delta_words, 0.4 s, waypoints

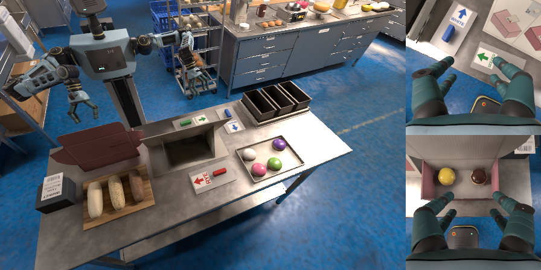R -561 672 635, 21 82 -53, -93 0 -37, 65, tips 19 -41 131, 19 41 131, -19 41 131, -19 -41 131. L 4 686 889, 39 83 -40, -69 -3 -72, 65, tips 19 41 131, 19 -41 131, -19 -41 131, -19 41 131. Base. Camera 863, 2 78 63, 100 -2 0

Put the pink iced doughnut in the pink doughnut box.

R open 1t500500500i500500500m500501500r500500500 L right 123 down 1 away 59 tipaway 1 ccw 9 tipright 1 open 1i500500500m500500500r500500500 B500500500
